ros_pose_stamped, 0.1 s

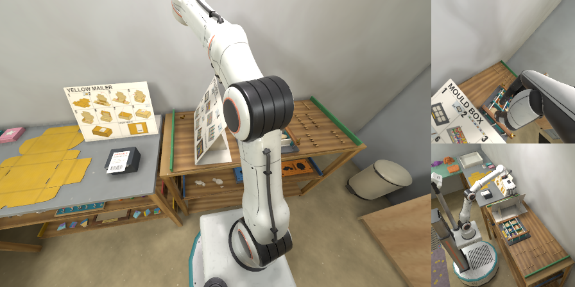R 651 -7 343, -2 -5 -100, 21 -98 4, 7, tips 22 46 177, 22 87 179, 9 62 106, -14 57 94, -31 55 85. Base. Camera 18 144 652, 64 -11 -77, -16 -99 0
pose: {position: {x: 0.6505, y: -0.0071, z: 0.3430}, orientation: {x: 0.994, y: 0.106, z: -0.013, w: 0.023}}
gripper: {position: 0.0071}
thumb: {thumb_x: 0.0218, thumb_y: 0.0459, thumb_z: 0.1765}
index: {index_x: 0.0220, index_y: 0.0866, index_z: 0.1786}
middle: {middle_x: 0.0090, middle_y: 0.0620, middle_z: 0.1059}
ring: {ring_x: -0.0138, ring_y: 0.0571, ring_z: 0.0938}
little: {little_x: -0.0305, little_y: 0.0552, little_z: 0.0850}
base: {forward: 0.0000, left: 0.0000, turn_left: 0.000}

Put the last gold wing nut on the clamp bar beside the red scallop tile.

pose: {position: {x: 0.6910, y: 0.0400, z: 0.3389}, orientation: {x: 0.977, y: 0.213, z: 0.005, w: 0.029}}
thumb: {thumb_x: 0.0218, thumb_y: 0.0461, thumb_z: 0.1765}
index: {index_x: 0.0218, index_y: 0.0865, index_z: 0.1786}
middle: {middle_x: 0.0089, middle_y: 0.0620, middle_z: 0.1060}
ring: {ring_x: -0.0138, ring_y: 0.0571, ring_z: 0.0944}
little: {little_x: -0.0303, little_y: 0.0553, little_z: 0.0849}
